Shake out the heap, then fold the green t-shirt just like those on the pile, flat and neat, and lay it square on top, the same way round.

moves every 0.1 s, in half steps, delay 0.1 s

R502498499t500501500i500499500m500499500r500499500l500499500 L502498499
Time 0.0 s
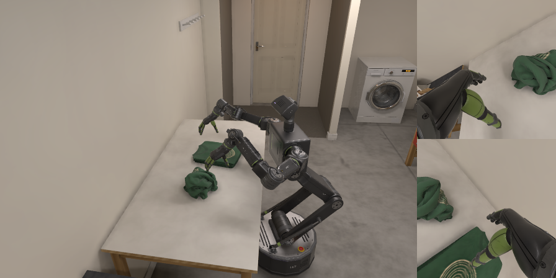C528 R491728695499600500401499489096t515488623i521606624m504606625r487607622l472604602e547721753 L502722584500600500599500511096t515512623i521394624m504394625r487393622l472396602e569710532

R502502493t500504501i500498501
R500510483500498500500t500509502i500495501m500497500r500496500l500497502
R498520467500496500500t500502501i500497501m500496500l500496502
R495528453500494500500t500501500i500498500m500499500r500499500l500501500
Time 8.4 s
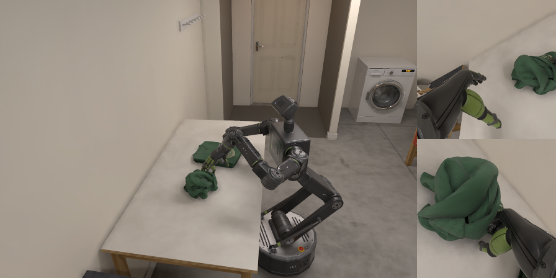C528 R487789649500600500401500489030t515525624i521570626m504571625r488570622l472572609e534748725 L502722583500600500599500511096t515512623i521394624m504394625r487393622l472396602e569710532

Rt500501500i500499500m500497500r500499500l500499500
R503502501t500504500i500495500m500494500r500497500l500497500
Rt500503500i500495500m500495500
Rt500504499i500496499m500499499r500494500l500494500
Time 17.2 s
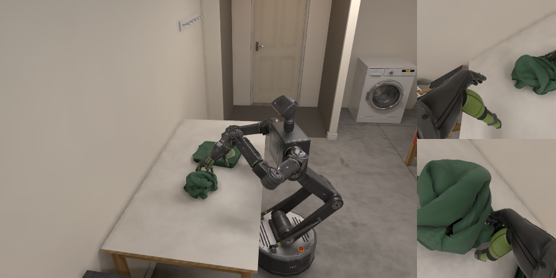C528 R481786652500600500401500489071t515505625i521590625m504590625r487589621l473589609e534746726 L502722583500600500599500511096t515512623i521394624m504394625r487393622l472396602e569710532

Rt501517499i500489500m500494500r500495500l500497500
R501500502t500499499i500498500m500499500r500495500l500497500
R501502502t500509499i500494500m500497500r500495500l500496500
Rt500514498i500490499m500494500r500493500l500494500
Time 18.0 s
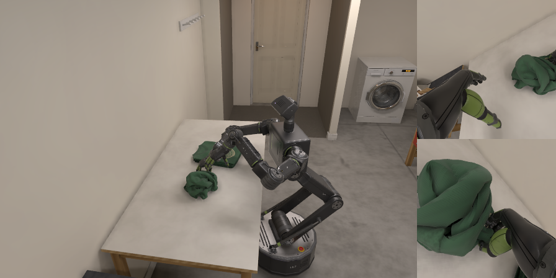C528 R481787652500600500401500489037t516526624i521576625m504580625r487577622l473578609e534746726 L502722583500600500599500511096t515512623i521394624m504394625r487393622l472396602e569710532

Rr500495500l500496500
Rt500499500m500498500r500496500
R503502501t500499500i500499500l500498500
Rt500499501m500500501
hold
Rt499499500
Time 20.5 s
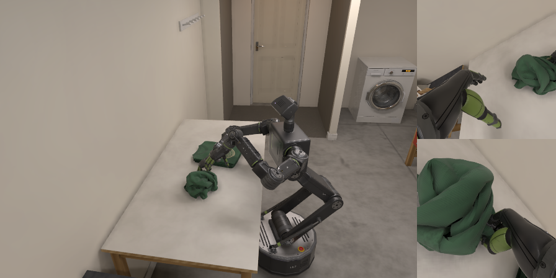C528 R481788652500600500401500489013t516539621i521566624m504569624r488567622l472568609e534747726 L502722583500600500599500510096t515512623i521394624m504394625r487393622l472396602e569710532

Rt499496502
R503502501t500497501
Rt500498501i500501500
Rt500496500i500502500m500501500r500502500l500503500
Rt500494501i500504501m500502501r500505500l500506500
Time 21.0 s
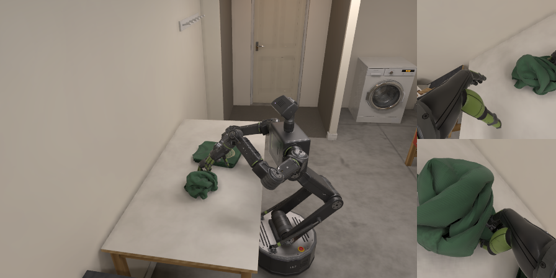C528 R481788652500600500401500489020t515531624i521565625m504567624r488564622l472566609e534747726 L502722583500600500599500511096t515512623i521394624m504394625r487393622l472396602e569710532

Rt500493501m500502501r500506500l500506500
Ri501504501m500502501
Rt500498500r500503500
R501504502i501504500r500503499
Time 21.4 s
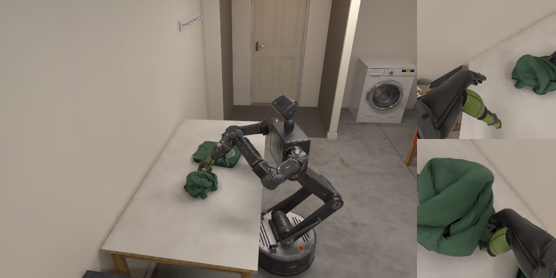C528 R481788652500600500401500489029t515524625i521568625m504570625r488569622l472572609e534747726 L502722583500600500599500511096t515512623i521394624m504394625r487393622l472396602e569710532

hold
R501502502t500506499i500498500m500499500r500494500l500494500
Rt501516497i499492499m500496499r500492501
Rt502526492i499487497m500494498
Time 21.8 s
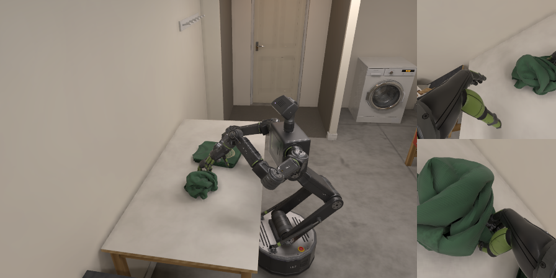C528 R481788652500600500401500489029t515525624i521568625m504570625r488570621l472571609e534747726 L502722583500600500599500511096t515512623i521394624m504394625r487393622l472396602e569710532

Rt503526490i499485496m501493498r500496500l501497500
Rt503524489i500484495m501492498r500497500l501497500
Rr500497500
Rt503523489i499483494m500492498r500497500l500497500
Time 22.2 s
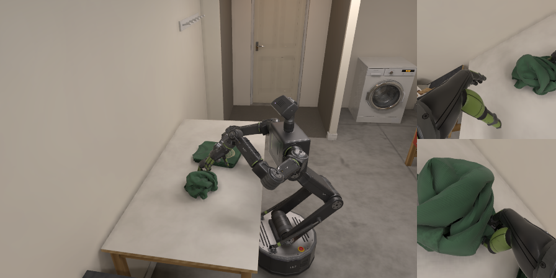C528 R481788652500600500401500489009t516540621i521563625m504565624r488564622l472565609e534747726 L502722583500600500599500510096t515512623i521394624m504394625r487393622l472396602e569710532

Rt503524488i499482493m500492497r500496500l500497500
Rm500491497l500497500
Rt503525487i499481493
Rr500497499l500498500
hold
Rt503526487i499480493m500491497l500498500
hold
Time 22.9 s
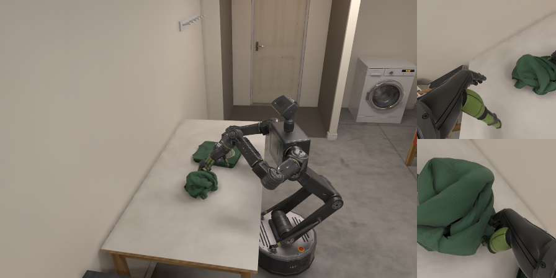C528 R481788652500600500401500489007t516540622i521562625m504562624r487559622l472560609e534747726 L502722583500600500599500511096t515512623i521394624m504394625r487393622l472396602e569710532

hold
Rt503527487m501491497r500497500l500499500
Ri499480492
R503504501t503527486i499479492l500499500
Rm501490496r500497499l501498500
R503492501t503528485
R504484500499500498500
R504468499
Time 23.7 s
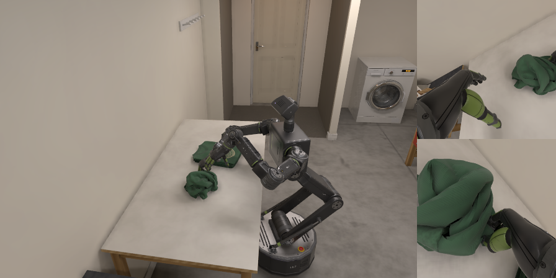C528 R481787652500600500401500489006t517540622i523562625m504561625r487557622l473558609e534746726 L502722583500600500599500511096t515512623i521394624m504394625r487393622l472396602e569710532

R502448499i497479492
R503430497
R503420497499500498500
R502416495499500503500t503529485l500499500
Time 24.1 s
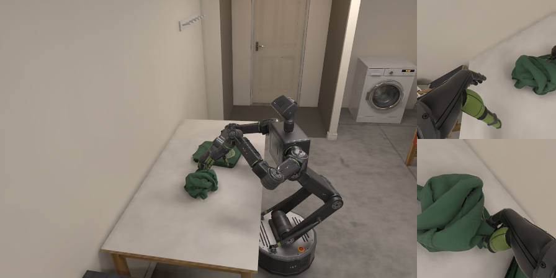C528 R481776652500600500401500489006t517540622i522561626m505561624r487557622l473558609e533742725 L502722583500600500599500510096t515512623i521394624m504394625r487393622l472396602e569710532

R504414494497496510500r500498500
R504414494497494514500i498478491
R504414494498494516500m500490496
R504414494498494516500e497470499
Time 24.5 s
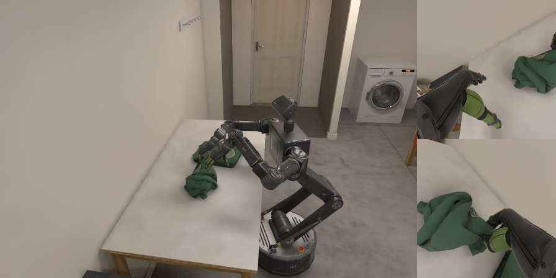C528 R481757650493600498401493486006t517540622i523562626m505561625r487557623l473557609e531733725 L502722583500600500599500511096t515512623i521394624m504394625r487393622l472396602e569710532

R505414492496494517500e496470495
R503416490496494517500m500490496r501497499e496472495
R503416490496492517500e499470496
R501414491496492517500t502529485i496478491
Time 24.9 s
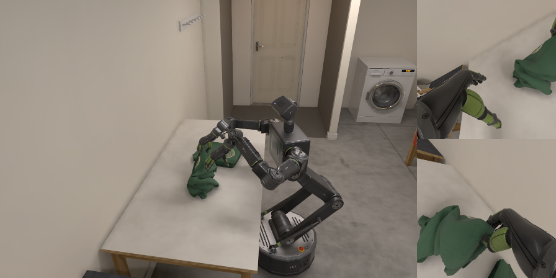C528 R481739648481598495404480482006t518541622i524562626m504561625r487557623l473557609e531726724 L502722583500600501599500510096t515512623i521394624m504394625r487393622l472396602e569711532

R503418492498494516500
R504418494498494516500
R502414495496494517500i498476491l500499500
R503414497496494517500
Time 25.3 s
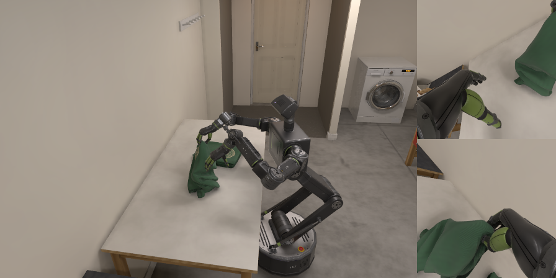C528 R481721646469595492408468477005t517542622i521563626m503561625r488556622l473557609e531717723 L502722583500600500599500511096t515512623i521394624m504394625r487393622l472396602e569710532

R502416499496494517500
R503416501494494517500i500475490
R503416501494496517500t503528485m501489495r500498499e505478496
R501416504494496517500
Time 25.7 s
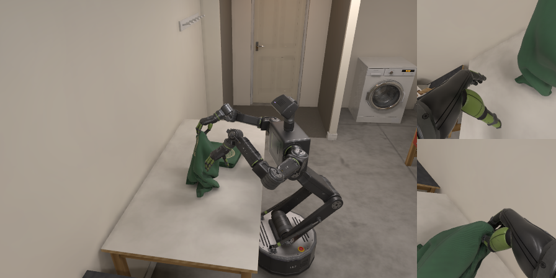C528 R480702645458590487414456475005t516542622i517563626m503561625r488556622l473556609e532709722 L502722583500600500599500511096t515512623i521394624m504394625r487393622l472396602e569710532

R503416503493496516500
R503414503493496516500
R503416501493496516500
R503416501494496517500
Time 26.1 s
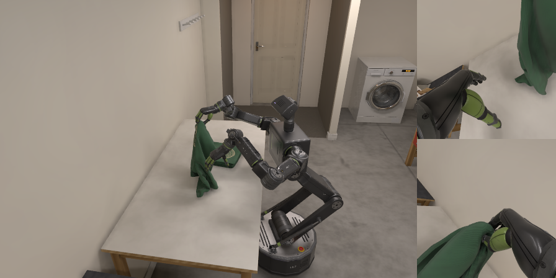C528 R480684645449584482420445474004t516542622i516563626m503560625r487555622l473556609e533703721 L502722583500600500599500510096t515512623i521394624m504394625r487393622l472396602e569710532

R503416503494498517500
R501416504491498516500
R501416504491496516500
R503418503494496517500
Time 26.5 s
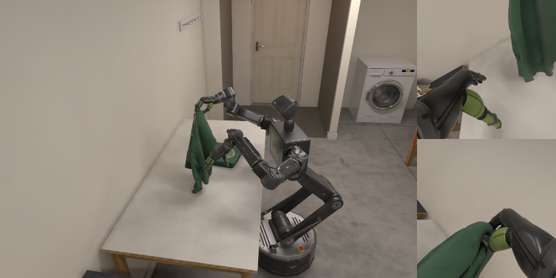C528 R479665645439576476428435475004t516543622i516563626m503560625r487555622l473556609e535696719 L502722583500600500599500511096t515512623i521394624m504394625r487393622l472396602e569710532

R503416503494496517500e508476482
R503416501493498516500
R503416501491498516500t503527486
R503416503492496518500
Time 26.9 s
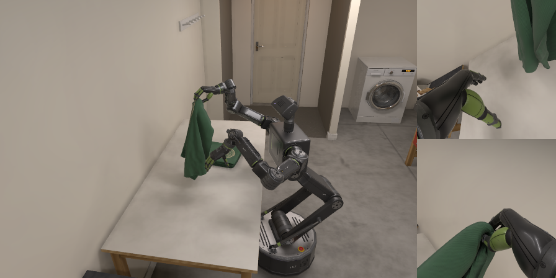C528 R479647645432567471437426477004t517543622i516563626m503560625r487555622l473556609e538689716 L502722583500600500599500511096t515512623i521394624m504394625r487393622l472396602e569710532

R501418504494496517500
R501418504494496517500
R503416503492496518500r500499500
R503416501491496516500
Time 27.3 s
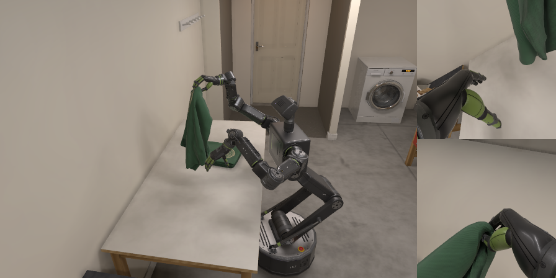C528 R479629645425557466447418478004t517543621i516564626m503560625r487555622l473556609e541682712 L502722583500600500599500511096t515512623i521394624m504394625r487393622l472396602e569710532

R503418501493498516500
R503418501494498517500e529462474
R503416503492496518500
R501420504491496516500
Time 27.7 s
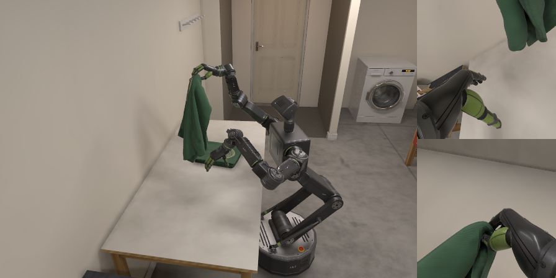C528 R478610645420546462458411481003t517544621i515564626m503560625r487554622l473556609e547674706 L502722583500600500599500511096t515512623i521394624m504394625r487393622l472396602e569710532

R501428502493498516500
R503444501494498513500
R503458503495498508500
R501474504498500505500
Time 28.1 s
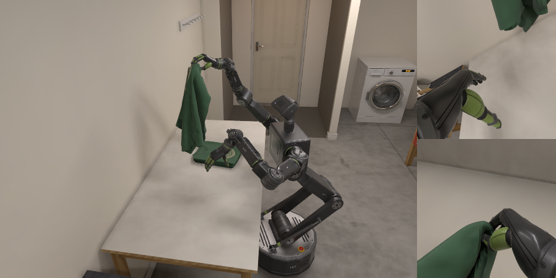C528 R478596644417537458467407484003t518544621i515564626m503560625r487554622l473556609e554666697 L502722583500600500599500511096t515512623i521394624m504394625r487393622l472396602e569710532

R501488504
hold
hold
hold
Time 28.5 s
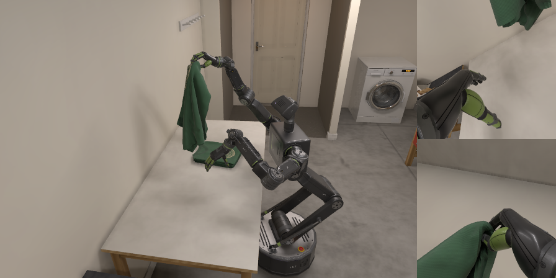C528 R478594644416535458468407484003t518544621i515564626m503560625r487554622l473556609e558664693 L502722583500600500599500511096t515512623i521394624m504394625r487393622l472396602e569710532

hold
R504496505
R505496507498500501500
hold
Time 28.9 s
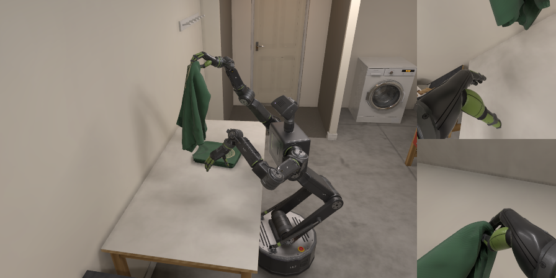C528 R478594645416535458468406484003t518544621i515564626m503560625r487554622l473556609e558664693 L502722583500600501599500510096t515512623i521394624m504394625r487393622l472396602e569710532

hold
hold
hold
hold
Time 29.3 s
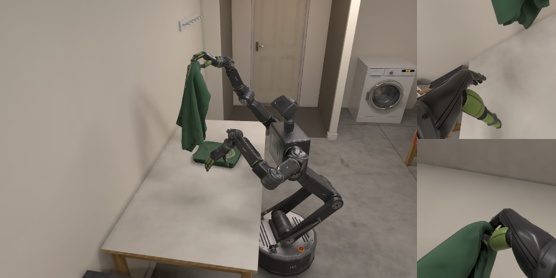C528 R478594645416535458468406485003t518544621i515564626m503560625r487554622l473556609e557664694 L502722583500600500599500511096t515512623i521394624m504394625r487393622l472396602e569710532

hold
hold
hold
hold
